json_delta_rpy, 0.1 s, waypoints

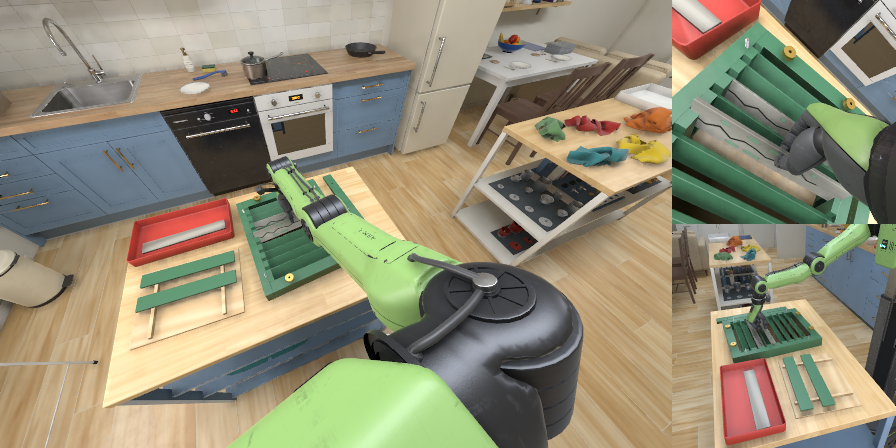R 646 -210 56, -48 4 -88, 87 -14 -48, 0, tips 16 38 124, 16 56 125, 6 45 64, -10 42 56. Base. Head -35 52. Camera 112 -43 704, 51 -35 -79, -57 -82 0

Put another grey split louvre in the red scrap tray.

{"arm": {"position": {"x": 10.9, "y": -1.0, "z": 10.3}, "rotation": {"roll": -0.2, "pitch": -1.2, "yaw": 0.0}, "thumb": {"thumb_x": 0.3, "thumb_y": 9.9, "thumb_z": -3.1}, "index": {"index_x": 1.3, "index_y": -9.4, "index_z": -3.1}, "middle": {"middle_x": 0.0, "middle_y": 0.0, "middle_z": -0.2}, "ring": {"ring_x": 0.0, "ring_y": -0.9, "ring_z": 0.6}}, "head": {"pan": 0.1, "tilt": 0.0}}
